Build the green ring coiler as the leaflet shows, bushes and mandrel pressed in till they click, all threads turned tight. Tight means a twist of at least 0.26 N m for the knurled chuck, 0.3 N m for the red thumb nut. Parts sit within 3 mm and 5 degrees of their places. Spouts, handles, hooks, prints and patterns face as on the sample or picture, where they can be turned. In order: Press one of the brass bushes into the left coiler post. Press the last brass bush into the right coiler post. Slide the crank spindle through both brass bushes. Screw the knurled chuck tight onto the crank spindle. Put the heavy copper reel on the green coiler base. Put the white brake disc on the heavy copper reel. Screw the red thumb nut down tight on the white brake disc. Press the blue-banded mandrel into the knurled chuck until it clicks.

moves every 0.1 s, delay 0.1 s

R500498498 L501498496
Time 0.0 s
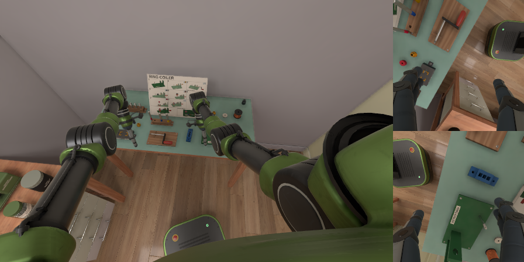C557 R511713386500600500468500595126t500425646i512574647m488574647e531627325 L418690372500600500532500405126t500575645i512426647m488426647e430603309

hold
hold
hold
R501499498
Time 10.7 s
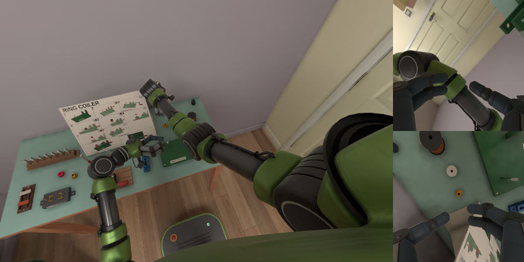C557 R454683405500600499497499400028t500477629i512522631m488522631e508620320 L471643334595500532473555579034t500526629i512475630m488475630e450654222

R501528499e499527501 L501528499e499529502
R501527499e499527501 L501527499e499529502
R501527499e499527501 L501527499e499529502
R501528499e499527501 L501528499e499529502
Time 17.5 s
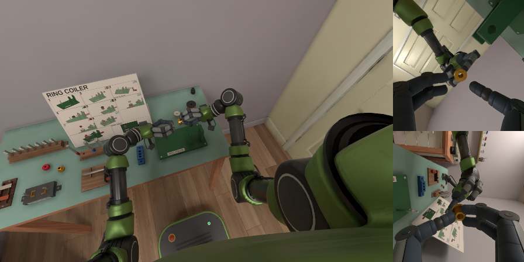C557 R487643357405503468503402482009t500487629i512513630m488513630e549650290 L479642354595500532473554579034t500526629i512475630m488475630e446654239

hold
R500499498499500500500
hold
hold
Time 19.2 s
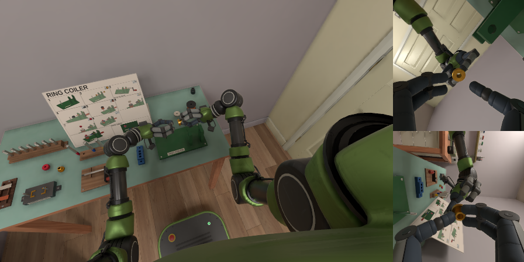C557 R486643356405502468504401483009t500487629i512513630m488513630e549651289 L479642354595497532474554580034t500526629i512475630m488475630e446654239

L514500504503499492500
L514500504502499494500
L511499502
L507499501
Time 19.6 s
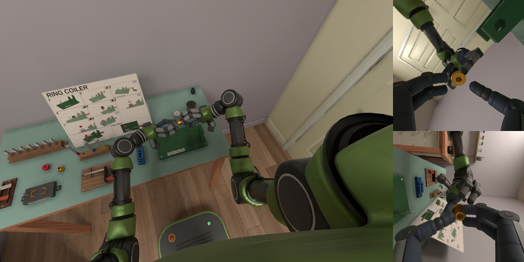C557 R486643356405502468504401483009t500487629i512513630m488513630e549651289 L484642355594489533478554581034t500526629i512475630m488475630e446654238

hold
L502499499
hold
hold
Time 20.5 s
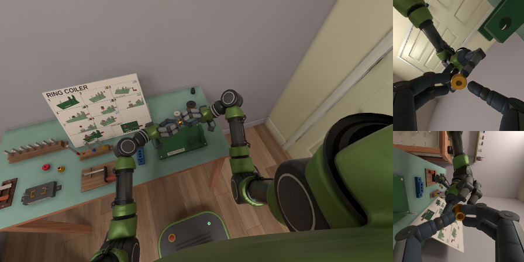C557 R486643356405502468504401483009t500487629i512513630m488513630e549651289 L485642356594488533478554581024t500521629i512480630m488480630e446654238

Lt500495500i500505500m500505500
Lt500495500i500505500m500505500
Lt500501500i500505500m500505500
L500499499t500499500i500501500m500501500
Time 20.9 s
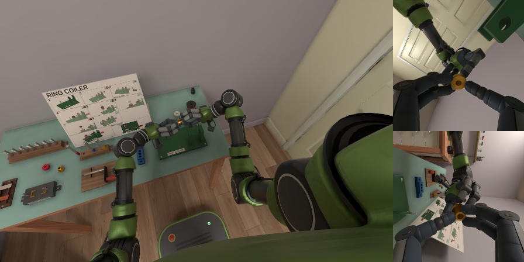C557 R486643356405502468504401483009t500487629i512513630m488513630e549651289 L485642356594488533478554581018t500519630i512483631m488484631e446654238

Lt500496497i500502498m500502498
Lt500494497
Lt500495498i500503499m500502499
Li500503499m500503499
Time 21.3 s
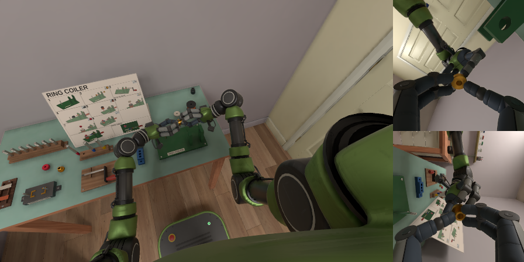C557 R486643356405502468504401483008t500487629i512513630m488513630e549651289 L485642356594488533478554581016t500517628i512483631m488484630e446654238

Lt500496499i500504499
Lt500496498i500504498m500504498
Lt500495498i500505498
hold
Lt500494497i500506497m500505497
hold
Lt500493496i500507497m500506497
hold
Lt500492496m500507497
Rt500503499i500496498m500496498
Rt500501500i500499500m500499500 Lt500491495i500508496m500508496
Rt500499500i500501500m500501500
Rt500498500i500502500m500502500 Lt500490495i500509496
R501499499t500496500i500503500m500503500
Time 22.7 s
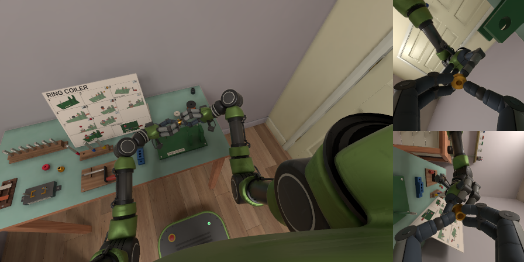C557 R486643356405502468504401483011t500486629i512514631m488514631e549651289 L485642356594488533478554581015t500517629i512484631m488484631e446654238

R508499501t500495500i500504500m500504500
R517498505502500501500t500488500i500512500m500512500 L500501499
R525497509508501503500i500509500m500510500 L497507496497502502500
R530496511516501507500 L495517494493503504500
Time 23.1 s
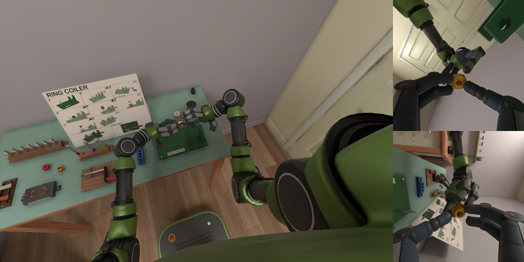C557 R490642358405502468505402481030t500476629i512523631m488523631e550650290 L485643356594488533479555581015t500517629i512484631m488484630e446654238

R533496511525501510500m500502500 L494535492485506509500
R534496511531501512500i500501500 L496551492478509513500
R536498511535500513500 L498561500474510515500
R538499510536500512500 L501562508475510515500
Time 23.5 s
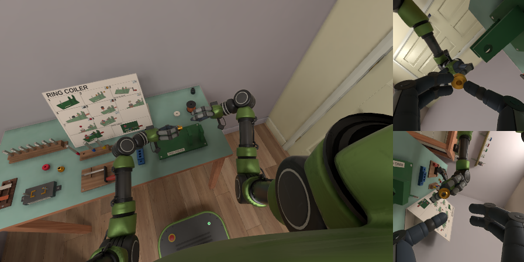C557 R500641362405500469515413454035t500473629i512525631m488525631e553651288 L484657354597504526478567571015t500517629i512484631m488484630e446653242

R539501510535499512500 L507549512481507512500
R537501508532500510500 L512533511488505508500
R530501506526500508500 L511517507
R522500503519500506500
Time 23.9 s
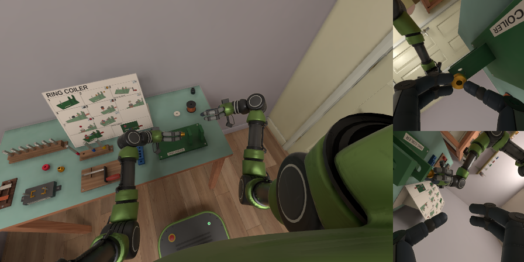C557 R512642364405500468525436427035t500473629i512525631m488525631e556651286 L486670357597518517475576560015t500517629i512484631m488484630e445651250

R513500501512500504500
R507499500
R503499500503500501500
hold
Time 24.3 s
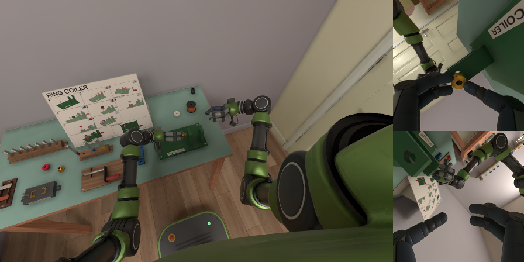C557 R515642365405500468527445421035t500473629i512525631m488525631e557651286 L487671358597519517475576560015t500517629i512484631m488484630e445651251

hold
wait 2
L500499499500499501500
L501499499
L502499499
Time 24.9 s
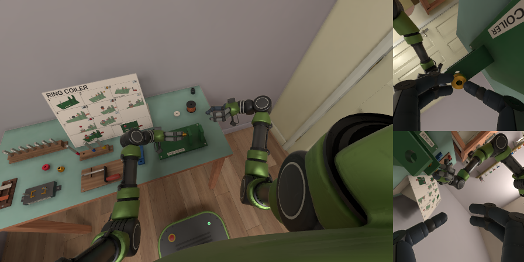C557 R516642365405500468527445421035t500473629i512525631m488525631e557651286 L487671358597519518474576560015t500517629i512484631m488484630e445651251

L504500499
L506500500
L507501500
L506500500
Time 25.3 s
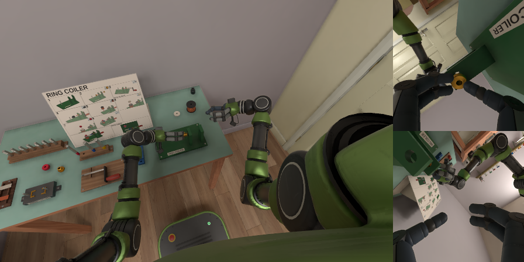C557 R516642365405500468527445421035t500473629i512525631m488525631e557651286 L488671358596520518474576560015t500517629i512484631m488484630e446651251

L504500500501499500500
L503499500
L502499500501498499500
L503500499502494495500
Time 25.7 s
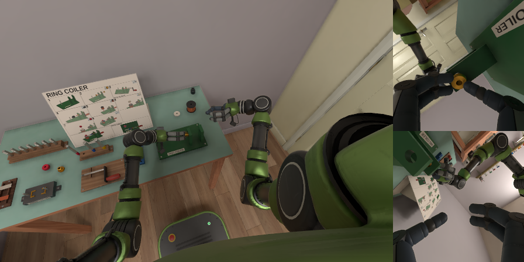C557 R516642365405500468527445421035t500473629i512525631m488525631e557651286 L490671358596519519473575560015t500517629i512484631m488484630e446651251

L503501498503489491500
L504502497504486489500
L504502497504485488500
L504501497503489491500t500489494
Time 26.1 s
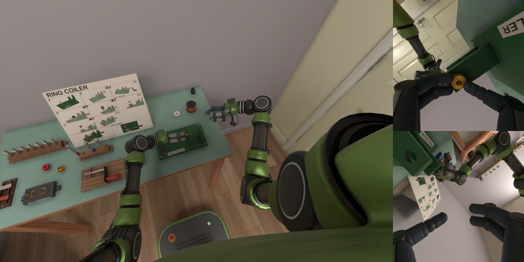C557 R516642365405500468527445421035t500473629i512525631m488525631e557651287 L491671358595509531473576559015t500517629i512484631m488484630e447653244

L504500499
L504500500
L505500501
L506500500
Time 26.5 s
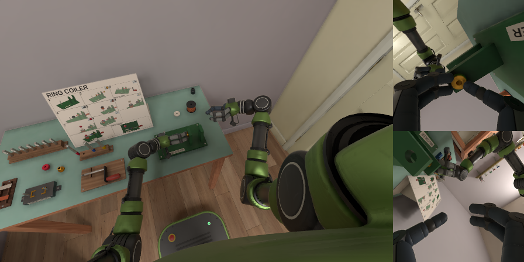C557 R516642366405500468527445421035t500473629i512525631m488525631e557651287 L492672358593504537473576559015t500517629i512484631m488484630e447653241

L507499501
L500499499
hold
L500499499500500500500
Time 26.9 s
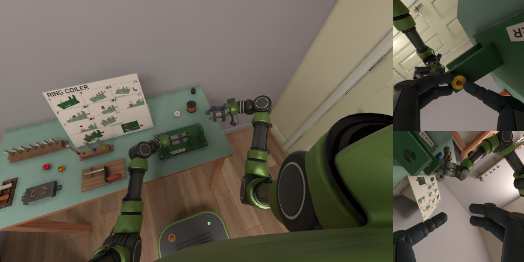C557 R516642366405500468527445421035t500473629i512525631m488525631e557651287 L492672358593504537473576559015t500517629i512484631m488484630e447653241

hold
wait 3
L504499500
L505499501
L507499501
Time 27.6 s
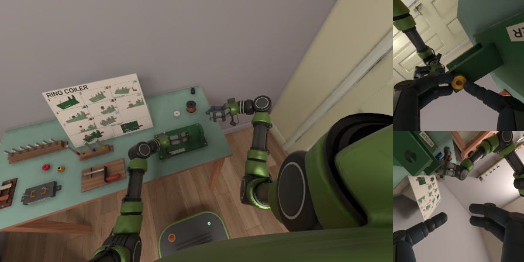C557 R516642365405500468527445421035t500473629i512525631m488525631e557651287 L492672358593504537473577559015t500517629i512484631m488484630e447653241

L509499502
L511499502
L511499503
hold
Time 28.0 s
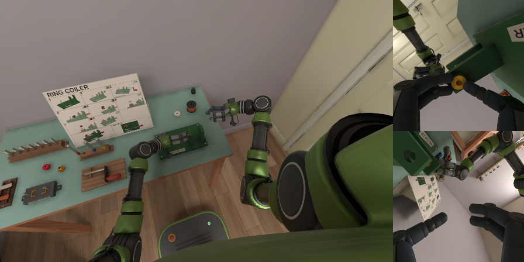C557 R516642366405500468527445421035t500473629i512525631m488525631e558651287 L493672359593504537473576559016t500517628i512483630m488484630e448653241

hold
hold
L505499501t500492496i500507497m500507497
L501499499t500497498i500503499m500503499
L500499499t500501500i500499500m500499500
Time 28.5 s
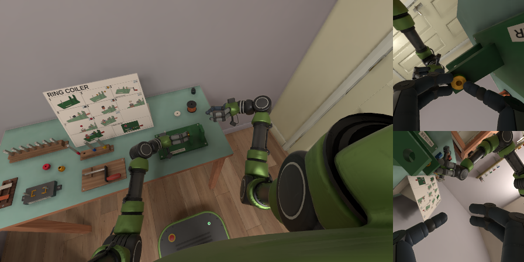C557 R516642366405500468527445421035t500473629i512525631m488525631e558651287 L493672359593504537473576559016t500517628i512483630m488484630e448653241

L499499498t500502500i500498500m500498500
L491499496t500504500i500496500m500496500
L480499491500500501500t500505501i500495500m500495500
L461501482498500506500t500508502i500493501m500493501
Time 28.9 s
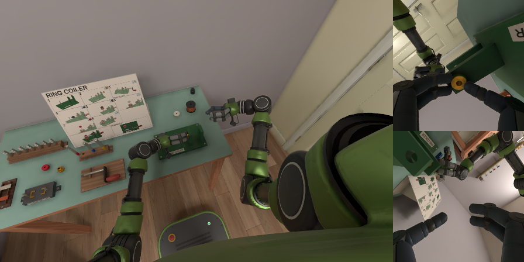C557 R515642365405500468527445421035t500473629i512525631m488525631e556651286 L490672357593504537473576559022t500520628i512480630m488481630e447653240

L444501474496500512500
L431501469494500517500
L423502466493499521500m500498500
L419502466492499523500t500501500
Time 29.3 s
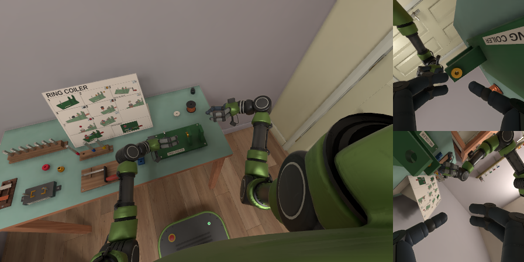C557 R516642365405500468527445421035t500473629i512525631m488525631e557651287 L475672351591517537464575555033t500526629i512475631m488476630e446654235

L417503466492499524500m500499500
L416503468491499524500
L415504469491499524500
L415504471491500524500
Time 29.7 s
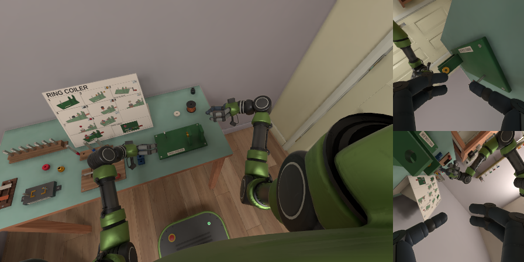C557 R516642366405500468527445421035t500473629i512525631m488525631e557651287 L449674341584542536445568549034t500526629i512475631m488475630e445654234

L414504472491500524500
L414504474490500524500
L413504475490499525500
L414505477490499525500
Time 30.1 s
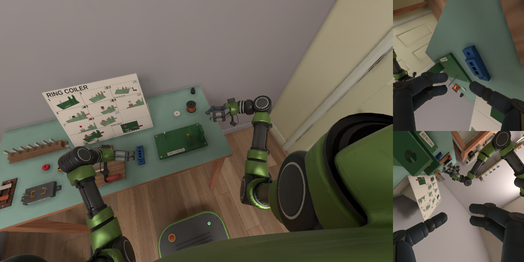C557 R516642366405500468527445421035t500473629i512525631m488525631e557651287 L423676332570564531429557542034t500526629i512475631m488475630e440653239

L413505478490500525500
L413505481490500524500
L412505483489501524500
L412505486489501525500
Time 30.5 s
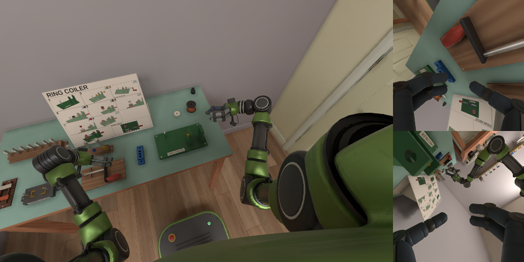C557 R516642365405500468527445421035t500473629i512525631m488525631e557651287 L396678326551583524417541537034t500526629i512475631m488475630e434652244

L412504489489501525500
L412504492489502525500
L412503496489502525500
L414503499489503525500
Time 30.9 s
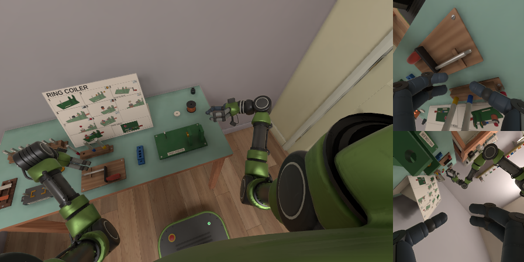C557 R516642365405500468527445421035t500473629i512525631m488525631e557651287 L368680322529595513409523535034t500526629i512475631m488475630e425648251

L420502501490503524500
L435502501491502520500
L452501501494502515500
L471500501496501509500
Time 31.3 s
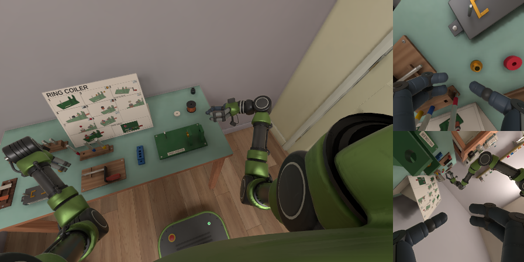C557 R516642365405500468527445421035t500473629i512525631m488525631e557651286 L344682322507600502407506535034t500526629i512475631m488475630e417644257

L484499501498501505500
hold
hold
L499499499500500501500
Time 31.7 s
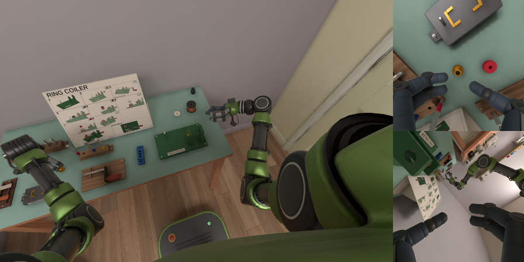C557 R516642365405500468527445421035t500473629i512525631m488525631e557651286 L338682322501600499407501536034t500526629i512475631m488475630e416643258

L500499499
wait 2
L501505499t500499500i500501500m500501500
L501512499t500495498i500504498m500503499
L502522498t500498500i500502500m500501500
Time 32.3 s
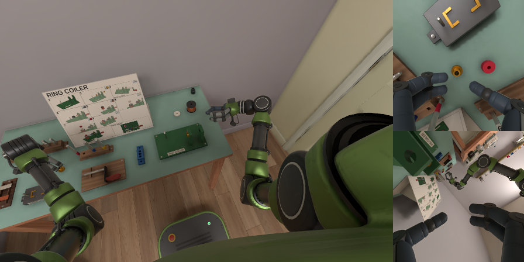C557 R516642365405500468527445421035t500473629i512525631m488525631e557651286 L338682322500600499407501536033t500526629i512475631m488475630e416643258

L502527498t500495498i500504499m500504499
L501526498t500499500i500501500m500501500
L501521499t500495498i500504499m500504499
L500513499t500502502i500499501m500500501
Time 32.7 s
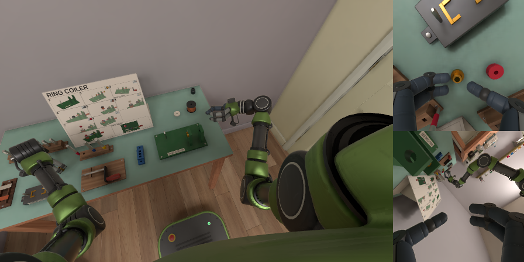C557 R516642365405500468527445421035t500473629i512525631m488525631e557651286 L338690322500600499407501536026t500522628i512479630m488478630e417644257

hold
hold
hold
L501500499
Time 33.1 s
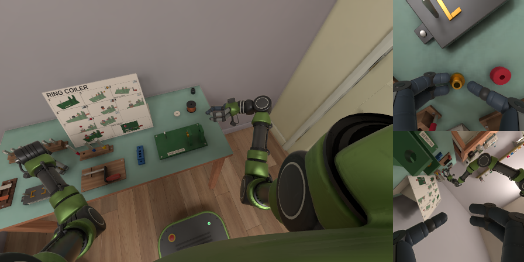C557 R516642365405500468527445421035t500473629i512525631m488525631e557651286 L338693322500600499407501536028t500524630i512478631m488478631e417644257

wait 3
L500499500t500495500i500504500m500504500
Li500505500m500505500
Lt500495500i500505500m500505500
Lt500495500i500505500m500505500
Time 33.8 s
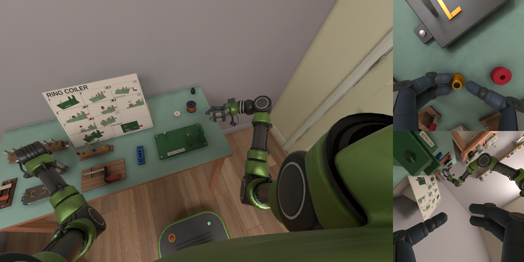C557 R516642365405500468527445421035t500473629i512525631m488525631e557651286 L338693322500600499407501536020t500519630i512482631m488482631e417644257

Lt500495500i500505500m500505500
Lt500495500i500505500m500505500
Lt500495500i500505500m500505500
Lt500499500i500503500m500505500
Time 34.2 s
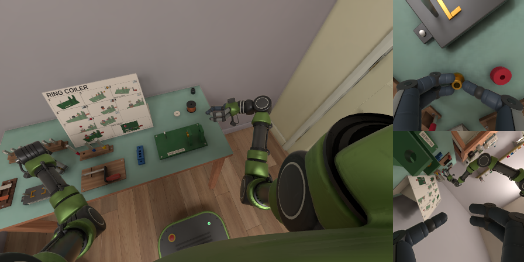C557 R516642365405500468527445421035t500473629i512525631m488525631e557651286 L338693322500600499407501536010t500514630i512487631m488487631e417644257

Lt500498498i500501499m500501499
Lt500495497i500503498m500502498
Lt500494496
Li500503498m500503498
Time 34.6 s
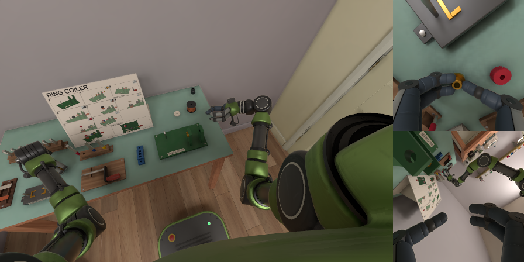C557 R516642365405500468527445421035t500473629i512525631m488525631e557651286 L338693322500600499407501536009t500513629i512487631m488487631e417644257

L501498499i500504498m500504498
R498500500 L502490499
R496501501 L507481499500499499500i500505498
R496501501 L522474499501498494500
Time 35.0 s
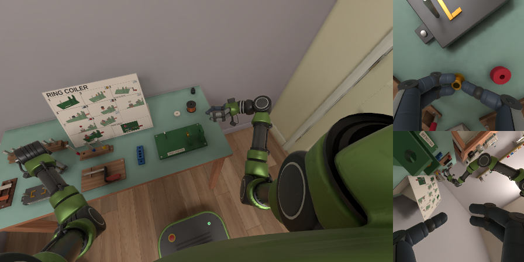C557 R515642366405500468527445421035t500473629i512525631m488525631e557651286 L339691322500600499407501536008t500513628i512487631m488487631e417644257

R498501501 L540473499502496489500m500505497
L559474499503494484500i500505497
L573476499504493480500
L581478501504493478500
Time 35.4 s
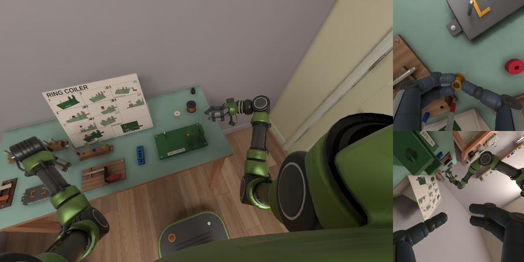C557 R515642366405500468527445421035t500473629i512525631m488525631e557651287 L354683322514599503406512531008t500513629i512487631m488487631e421646255

L585479503504493477500
L585479507504493476500
L585480509504493476500
L585480513503493476500
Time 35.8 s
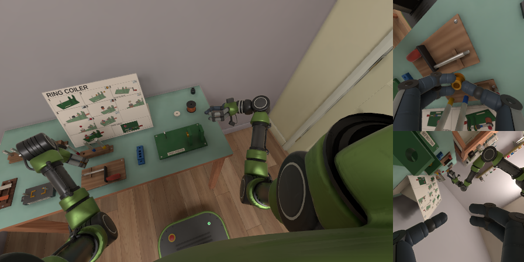C557 R514642366405500468527445421035t500473629i512525631m488525631e557651287 L380677324536593509409533525008t500513629i512487631m488487631e428649252

L585480515503494476500
L584480518503494476500
L584480519503495476500
L583480521503495476500
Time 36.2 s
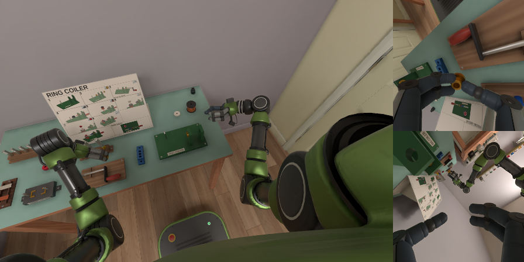C557 R514642366405500468527445421035t500473629i512525631m488525631e557651287 L406671330557581515418553521008t500513629i512487631m488487631e432650251

L583480523502496476500
L583480524502496476500
L583480525502496476500
L582479525502495476500
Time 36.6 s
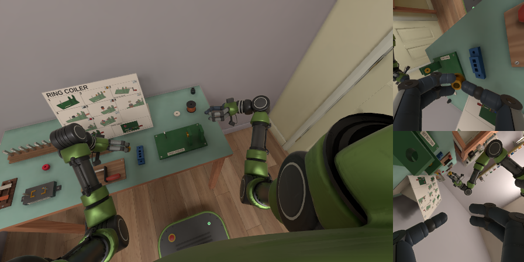C557 R514642366405500468527445421035t500473629i512525631m488525631e557651287 L432664338574564520433571519008t500513629i512487631m488487631e437650251

L582479526502495477500
L582478526501495477500t500496499
L582478527501496477500
L582477527501496477500
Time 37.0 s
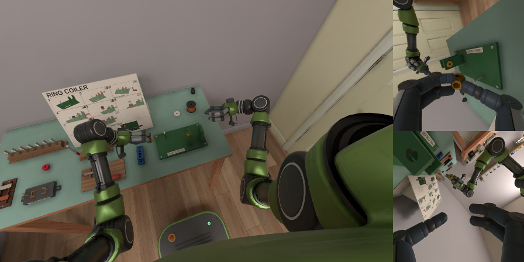C557 R514642366405500468527445421035t500473629i512525631m488525631e557651287 L461657347587542525453586517008t500513629i512487631m488487631e440651253

L581477527501496477500
L582477527501496477500
L581477526500496477500
L579477525500496477500
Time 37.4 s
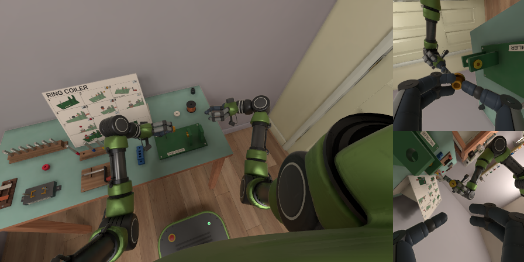C557 R514642366405500468527445421035t500473629i512525631m488525631e556651287 L483650355593524528471594517008t500513629i512487631m488487631e445650255

L573478523500496479500
L559482519500496483500
L544486514500497487500
L527492508
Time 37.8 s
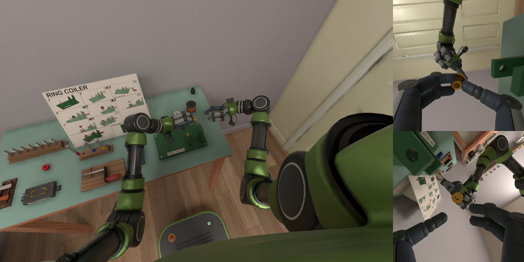C557 R514642366405500468527445421035t500473629i512525631m488525631e556651287 L504644362595504532490598516008t500513629i512487631m488487631e449649258

L514495504
L505497502500499498500
L502498500
hold
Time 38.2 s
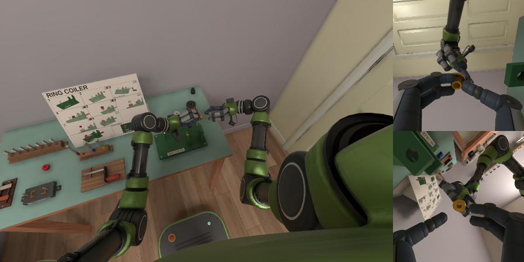C557 R514642366405500468527445421035t500473629i512525631m488525631e556651287 L507643363594502533493598516008t500513629i512487631m488487631e450649259

hold
hold
R497500497500499502500
R494500496499499504500
R489501494498499506500
